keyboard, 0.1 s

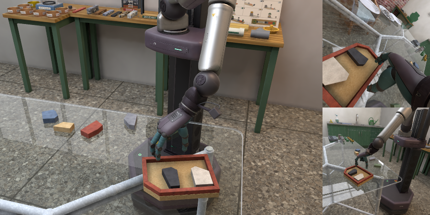R 41 592 732, 0 100 0, -92 0 -40, 79, tips 14 0 125, 24 94 126, 6 94 125, -10 40 66, -21 39 59. Base. Camera 659, 1 51 86, 100 -2 0

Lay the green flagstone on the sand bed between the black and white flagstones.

> w23 q2
